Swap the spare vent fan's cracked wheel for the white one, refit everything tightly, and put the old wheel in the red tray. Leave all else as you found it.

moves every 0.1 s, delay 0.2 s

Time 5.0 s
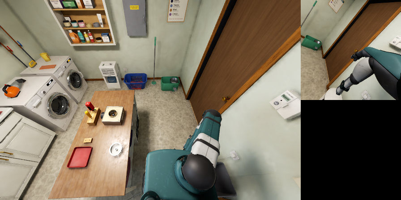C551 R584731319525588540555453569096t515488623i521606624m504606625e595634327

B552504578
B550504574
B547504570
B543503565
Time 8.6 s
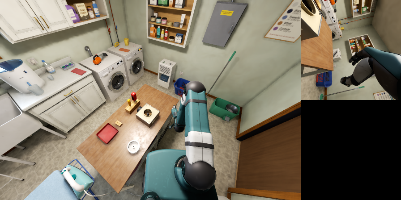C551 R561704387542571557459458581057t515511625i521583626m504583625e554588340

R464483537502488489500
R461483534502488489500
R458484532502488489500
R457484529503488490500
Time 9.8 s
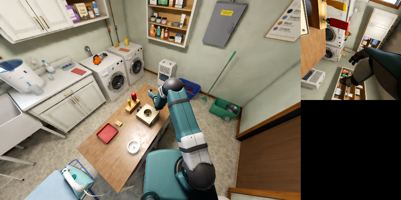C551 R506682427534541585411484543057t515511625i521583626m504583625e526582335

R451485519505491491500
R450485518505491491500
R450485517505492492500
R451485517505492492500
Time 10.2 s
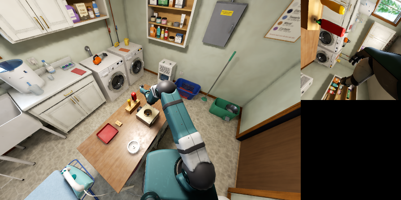C551 R485675436527530592405495530057t515511625i521583626m504583625e518585333

R452486516505492492500
R454487514505493493500
R463489510505494494500
R474492506504496496500
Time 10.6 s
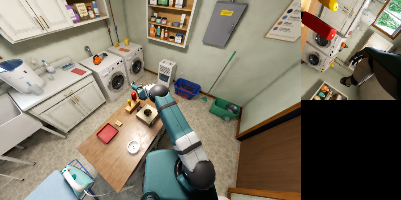C551 R465668444519520596402505519057t515511625i521583626m504583625e511591332

R486496503
hold
R499500499
hold
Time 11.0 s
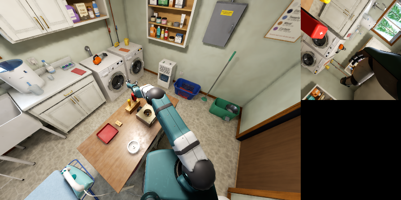C551 R458666446517516597402508516057t515511625i521583626m504583625e508594332

hold
hold
R500502500
R500509500e500509500
R500517500e500517500
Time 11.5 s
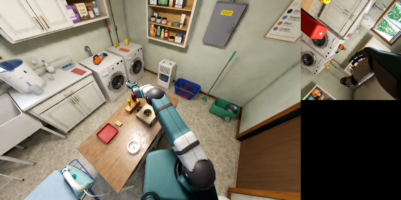C551 R457666446516516597401507515057t515511625i521583626m504583625e508594332

R501523500e500522500
R501525500e500524501
R500523500e500522500
R500519500e500519500
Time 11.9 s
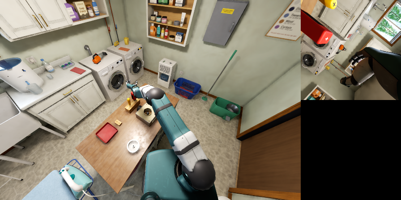C551 R457668446517516597401507516057t515511625i521583626m504583625e508596332

R500516500e500517500
R500511500e501513499
R500504500
hold
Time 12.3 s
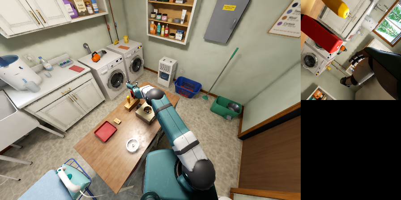C551 R457668446517516597401507516057t515511625i521583626m504583625e508595332

hold
hold
hold
R501501497
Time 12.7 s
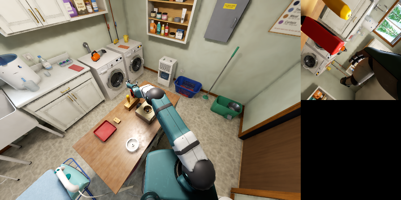C551 R457666446516516597401507515057t515511625i521583626m504583625e508594332

R502501495
R501501496500500499500
hold
hold
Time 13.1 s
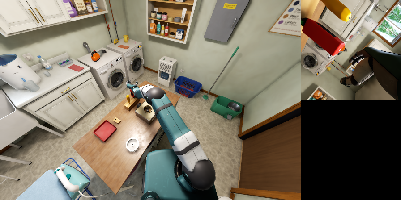C551 R458667444516516597401508515057t515511625i521583626m504583625e508593332

hold
R500509501
R500520501
R500528501
R500530502
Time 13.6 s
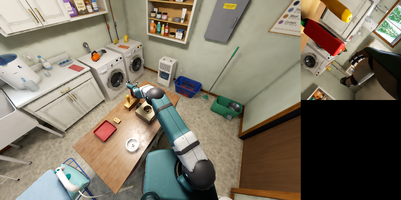C551 R457670445516516597401508515057t515511625i521583626m504583625e508597333

R500531501
R500528500
R499522502
R498515505
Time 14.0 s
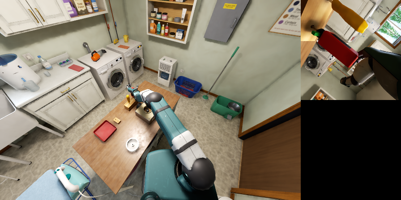C551 R458683445517516597402508515057t515511625i521583626m504583625e507608334

R498507503
R499502501
hold
hold
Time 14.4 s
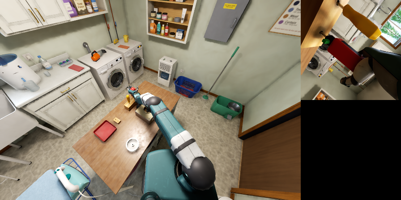C551 R457688447517516597402508516057t515511625i521583626m504583625e507614334

Rt502515500i500485500m500486500
Rt502523500i502491502m499489502
Rt504534493i501480496m500481494
Rt505535490i500480495m501481493
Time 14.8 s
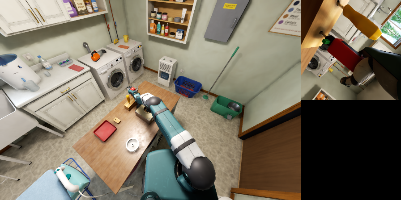C551 R457688447517516597402508515044t516517625i521576626m504576626e507614335

Rt505535486i500480495m501481492
Rt504532485i500481493m501483490
Rt503532485i499481493m500484489
Rt502532484i498482492m500485487
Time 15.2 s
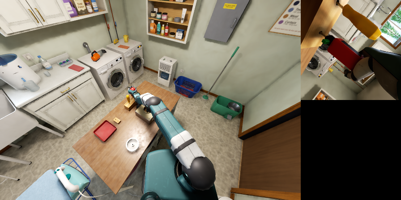C551 R457688447517516597402508516008t519536622i524566624m505554619e507614335

Rt501531483i496483492m501487487
R501501499500500499500t502532482i496483491m502488486
hold
Ri498484490m500490485
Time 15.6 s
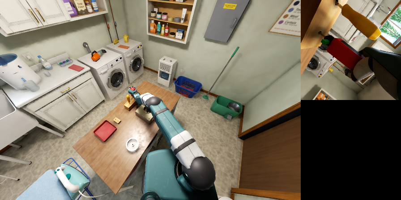C551 R457688447517516597401507516000t517538620i523558618m505538604e507614335

R500498500i498485490m498491485
R500487500i499485489
R500472501i501488493m498492489
R500459500
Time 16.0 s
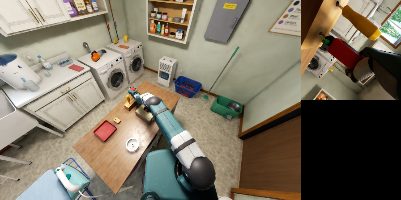C551 R457688446517517597402508516000t518538619i520551612m505535598e507612334

R501454500i499491496
R501453500
R502454498
R511463485
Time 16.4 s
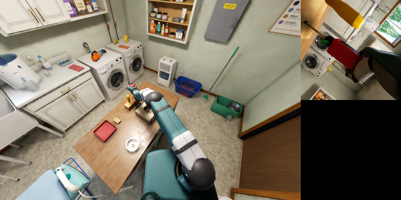C551 R457671446517516597402507516000t517539618i521549610m504536598e508596333

R521476471499501500500
R528488462
R532497458500501500500
R533501457500502500500
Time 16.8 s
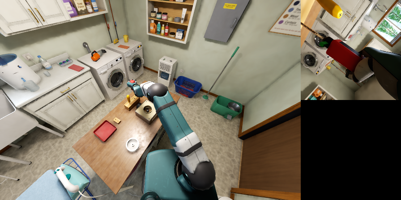C551 R463657438517516597402508516000t517538618i522549610m504536599e512578327

R534502457
R534501457500502501500
R534501457500502501500
R534502457500502500500
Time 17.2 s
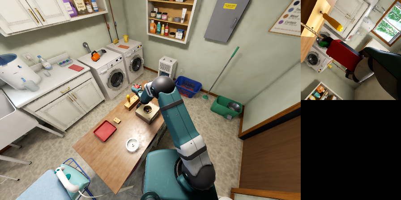C551 R477658418519516597402508518000t517539618i522549610m504536599e516566322

R534502457499502500500
R534501457499503500500
R534501457500503500500
R533502458500503500500
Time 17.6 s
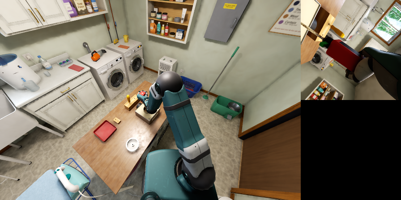C551 R491658399521516596402507520000t517539618i522549610m504536599e520559317

R531504461500503500500
R524508471
R516511483500502500500
R508508493
